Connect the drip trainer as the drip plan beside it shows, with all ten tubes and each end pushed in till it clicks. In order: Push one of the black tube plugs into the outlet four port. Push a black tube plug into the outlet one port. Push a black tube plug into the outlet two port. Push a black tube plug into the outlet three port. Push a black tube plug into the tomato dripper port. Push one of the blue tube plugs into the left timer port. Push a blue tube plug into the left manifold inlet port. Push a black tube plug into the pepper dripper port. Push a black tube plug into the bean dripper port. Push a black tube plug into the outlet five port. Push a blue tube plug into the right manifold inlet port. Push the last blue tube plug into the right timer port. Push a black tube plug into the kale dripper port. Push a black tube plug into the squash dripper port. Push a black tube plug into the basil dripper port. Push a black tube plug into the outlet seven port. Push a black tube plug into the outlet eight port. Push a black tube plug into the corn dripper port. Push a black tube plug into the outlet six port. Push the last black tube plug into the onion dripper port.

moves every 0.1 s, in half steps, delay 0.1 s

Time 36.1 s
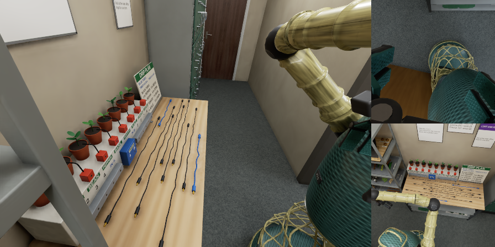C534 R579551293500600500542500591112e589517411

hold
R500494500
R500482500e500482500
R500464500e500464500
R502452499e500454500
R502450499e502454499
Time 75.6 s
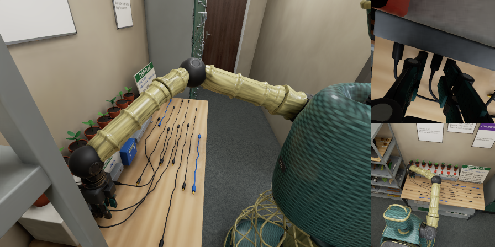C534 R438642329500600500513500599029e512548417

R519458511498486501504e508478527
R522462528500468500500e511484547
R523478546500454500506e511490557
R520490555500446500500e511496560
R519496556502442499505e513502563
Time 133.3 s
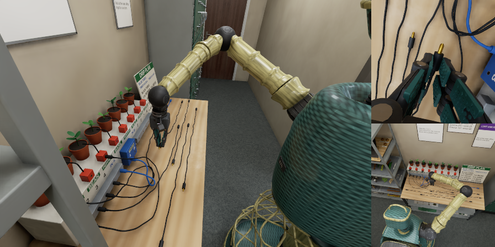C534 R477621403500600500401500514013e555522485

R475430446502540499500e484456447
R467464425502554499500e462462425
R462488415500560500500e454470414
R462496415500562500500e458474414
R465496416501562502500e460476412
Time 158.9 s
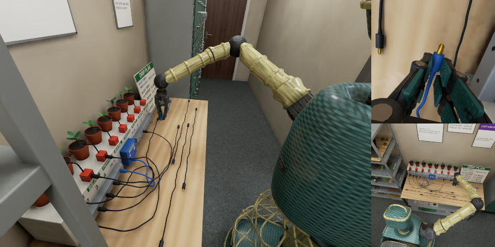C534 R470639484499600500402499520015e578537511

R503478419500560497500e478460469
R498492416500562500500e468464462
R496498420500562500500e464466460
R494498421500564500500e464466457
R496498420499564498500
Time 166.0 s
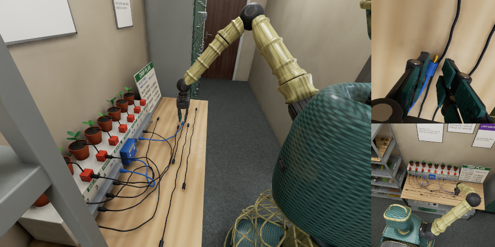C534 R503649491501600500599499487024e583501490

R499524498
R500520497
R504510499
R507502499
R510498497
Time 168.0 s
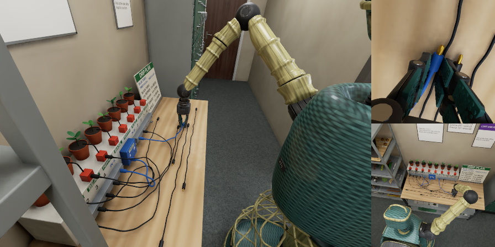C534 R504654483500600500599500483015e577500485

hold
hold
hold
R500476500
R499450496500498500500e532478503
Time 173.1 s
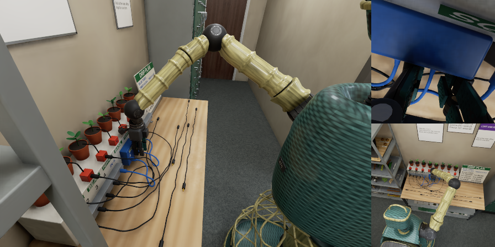C534 R450645407500600500513500599028e536521459

R504488499
R510468500
R517452515500510500503
R520444542498524501500e543464535
R524458573496538501506e553472555
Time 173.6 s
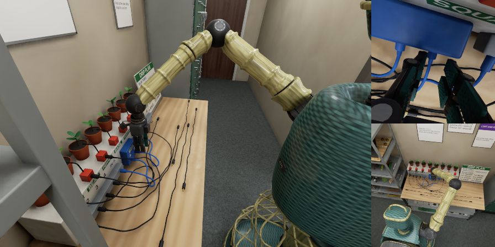C534 R452638409500600500519500598031e539517461

R523480601494552502500e555480561
R520498614492558503504e557486560
R520500614492560503500e556488555
R520500614494560502504e555488551
R521500615495560504500e553488545
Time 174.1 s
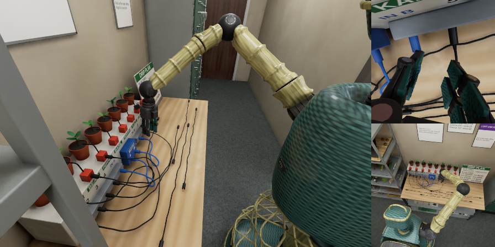C534 R459634441494600494568508573044e557511479

R520500616496560505504e551486539
R518500615498560507500e550484532
R518500615498560507505e545484526
R520500614498558507500e540484519
R518498615501558507504e537482515
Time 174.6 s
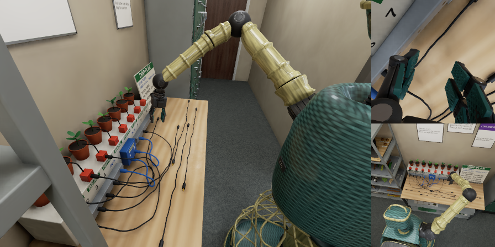C534 R465634473485599496596515524054e571507488

R520500616501560507500
R510510604501554507500
R493530582501542504500
R478538553502526503500e468522495
R476536524503512500500e469524496
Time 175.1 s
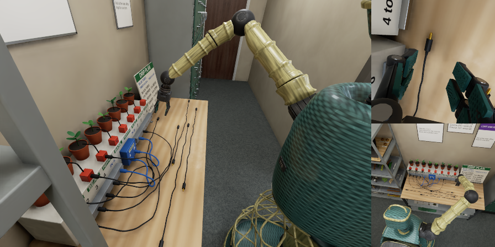C534 R466638497480598503596520483058e573507489

R484522505503502500503
R493508498
hold
hold
R500500500
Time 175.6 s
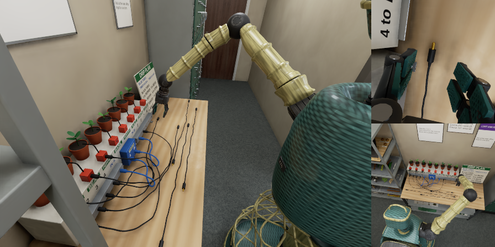C534 R463643499480598504596521481061e569510489

hold
hold
hold
R492516493501492504460
R483534491501486507500
R485542494500486503500
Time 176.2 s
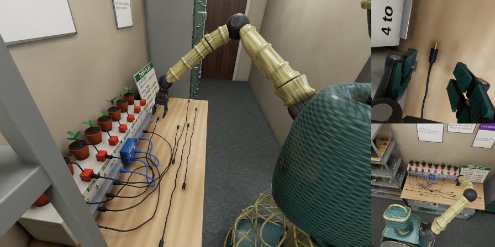C534 R462645498477597504596523485053e568511489

R489540493500490497500
R492530496
R495520496500500497500
R499510498499500496500
hold
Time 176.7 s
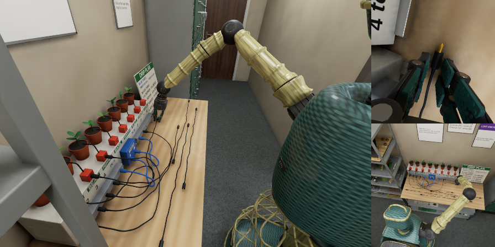C534 R459654497479598503597521490021e563518490

hold
hold
R500498497501500502479
hold
hold
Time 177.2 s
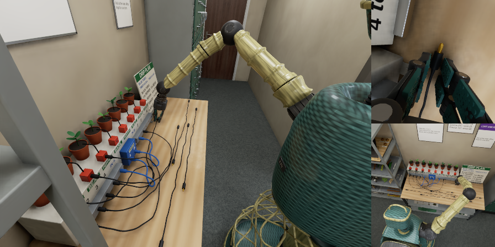C534 R459654497479598503597521490013e562518490

hold
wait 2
R509480498e517492509
R520458497e532476508
R532432495
R539414492
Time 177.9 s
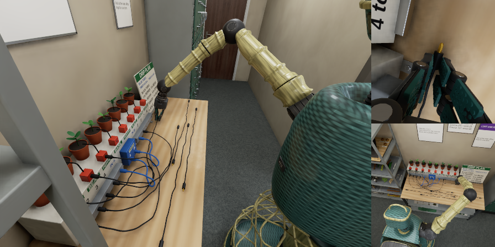C534 R461650497479598503597521490013e566516491

R543402484499494498500e568442503
R542402472499484496500e572452508
R526420452499468493500e551474511
R506442429501450492500e523494510
R492460418503442490500e501508507
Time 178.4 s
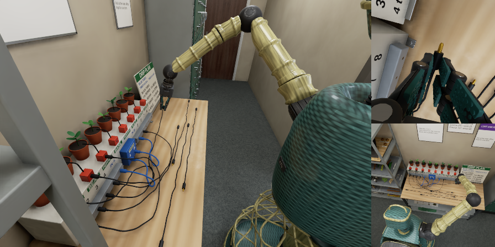C534 R471624489481598499598519507013e583502492

R488472416503440490500e484514502
R486476417501440492500
R485476418501440492500
R485476418504440492500
R487476419505440494500e468508485
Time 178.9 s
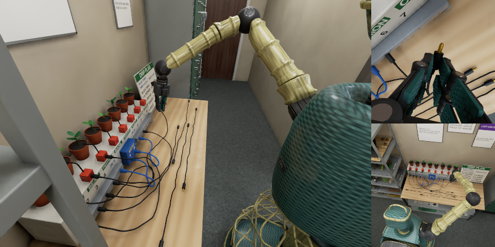C534 R468617467492599494580510560013e577504489

R487476419505440494500
R486478420505440496500
R485476418505440496500
R483478422508442497500e461502469
R467492437506452498500
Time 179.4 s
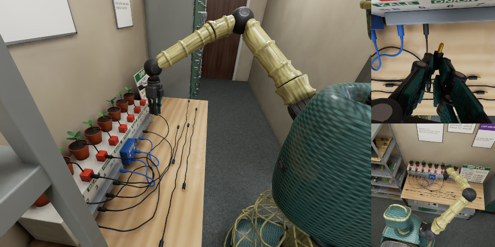C534 R463610445499600498535503594013e567504482

R450510458504466499500
R451520480502482499500
R465518494
R484508499500498503500
R496500501
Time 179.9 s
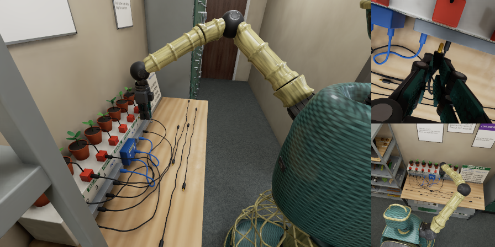C534 R453613437501600500514499599013e557509476

hold
hold
R494502495
R487504493
R482504494
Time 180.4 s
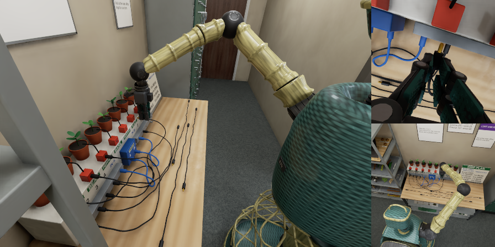C534 R452613437500600500513500599013e556509476

R485502497
R484500499e490512500
R484500499
R481500502
R478500502
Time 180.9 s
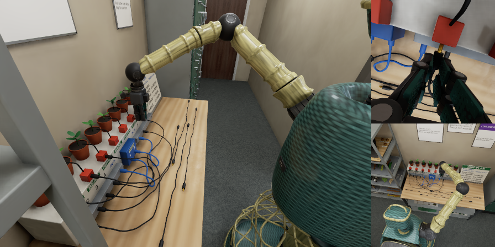C534 R448614436500600500513500599013e553511474

R476500501
R476500501
R478500502
R488500501
R497502500
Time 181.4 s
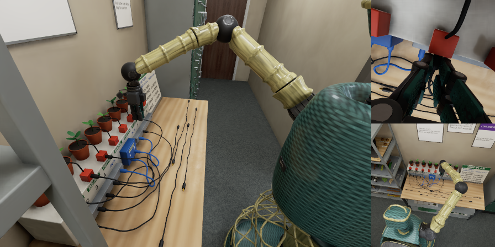C534 R444614437502600500513499599012e550513472

R504502499
R507500499
R506500498
hold
hold
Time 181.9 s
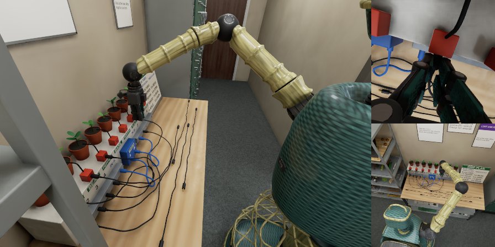C534 R444614437499600501513499599012e551512473

R505500496499500498516
hold
hold
hold
R506490501500502500500
R514472502500504500500
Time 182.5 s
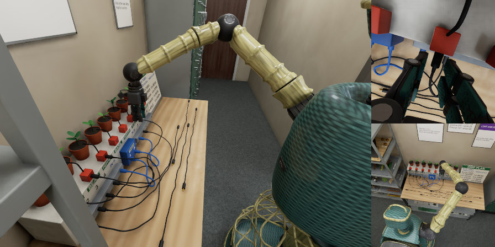C534 R445614437500600500513500599028e552511473

R530468509500514500505e530478512
R547482524500534500500e542474521
R556504540500550500505e547472522
R560518547500556500500e546474520
R561526546500560497505e542476518
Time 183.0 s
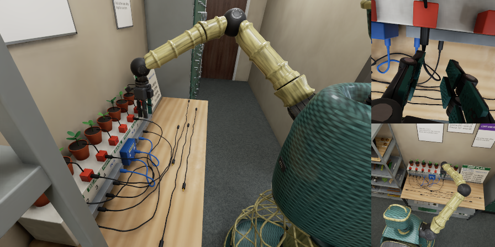C534 R454610442499600500536500593039e560506477

R560528547500560497500e539476515
R558530549500560500505e540476512
R560528547500560500500e540476509
R560526547500560500505e538476506
R560528547502560499500e534478501
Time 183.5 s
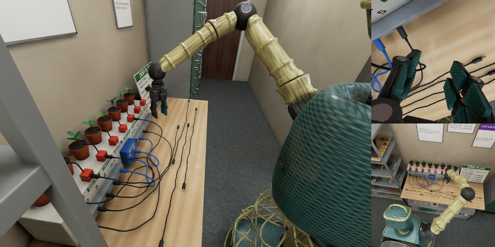C534 R471618455500600500581500559049e572499481

R560530547500560497505
R560528547499560498500
R560530547500560500505
R560532547502560499500e519480492
R550544542502552499500e506490495
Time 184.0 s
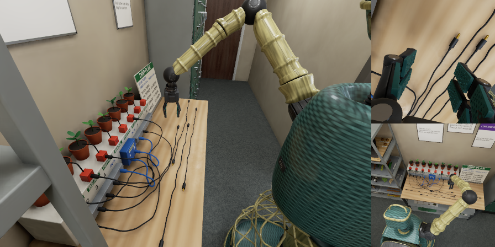C534 R489627469500600500600500500064e582492480

R537564532502538499500e485506497
R522566518502522499500
R509550505
R502526499500502500500
R502510499
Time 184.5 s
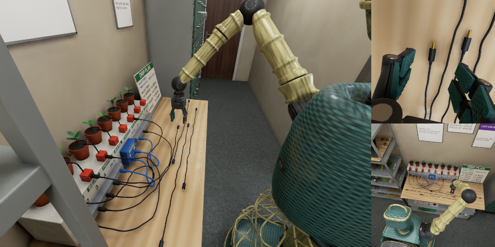C534 R496641475500600500597500475064e577495480

hold
hold
hold
R497518492500488500460
R493540488500478500460
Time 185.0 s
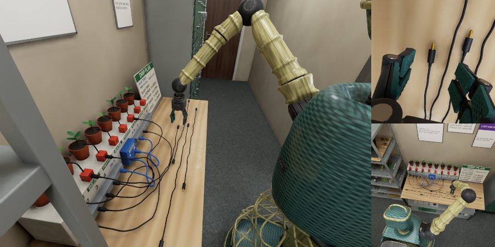C534 R496642475500600500597500474064e577495480

R493548491500482500460e471530508
R495542494500488500473e475526507
R499532496e480520503
R500522497e486512501
R500512500e493506501
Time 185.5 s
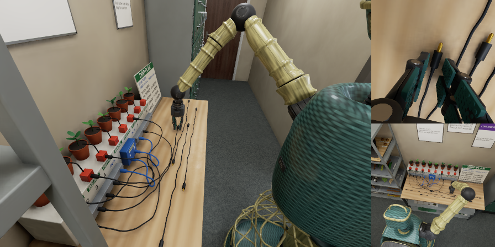C534 R495654474500600500599500488024e569502481

R500504500e497502500
hold
R502498499500500500477
hold
hold
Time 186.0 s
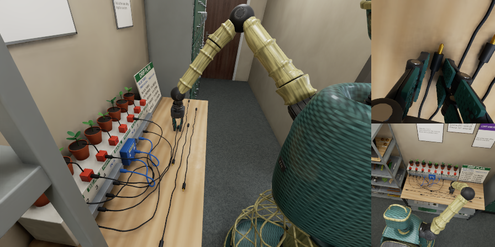C534 R495655474500600500599500488019e569502481

hold
hold
hold
R499476498
R499450498e530476499
R500420497e548464500
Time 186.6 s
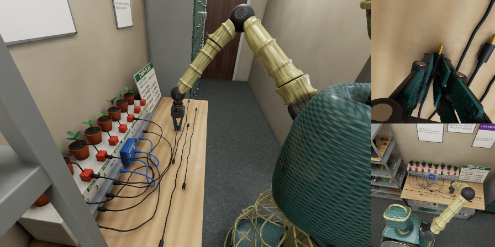C534 R495651474500600500599500488013e572499481

R499402496500498500500e557458499
R490392480502486499500e553460497
R478396462502472499500
R462420438502454499500
R453446420499442498500e485504494
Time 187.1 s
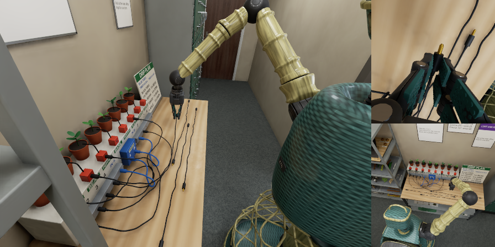C534 R492625468500600501600500503013e583490479

R448462414499438498500e472514496
R448466414498436501500e467516493
R450466412498436501500e463516488
R448464411500436500500e459516486
R450464412500436500500e458518485
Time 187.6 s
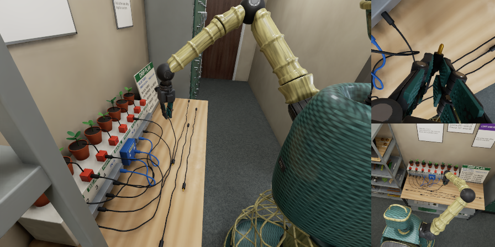C534 R479615447500600501585499553013e576493477

R450466412498438501500e457518480
R450466412498438501500e454518477
R450468412498438501500e452520474
R445480419500440500500e444526470
R442496431500448500500
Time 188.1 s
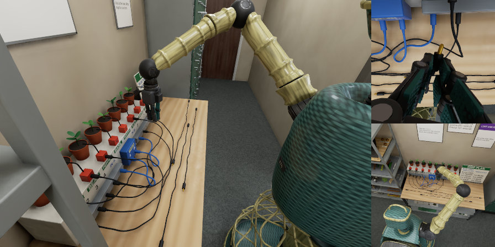C534 R463605421500600501534499594013e560499469

R442522459498466501500
R451542482498484501500
R463542498
R475534504
R490518503
